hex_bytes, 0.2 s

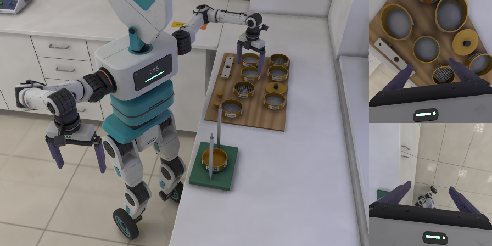R -345 913 797, 0 100 0, -99 0 15, 128. L 306 1161 1676, -1 100 -1, 71 0 -70, 121. Base. Camera 1265, -2 68 73, 100 3 0

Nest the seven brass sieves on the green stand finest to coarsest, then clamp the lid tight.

800800800800800800000A4A67D82A800800800084800800800
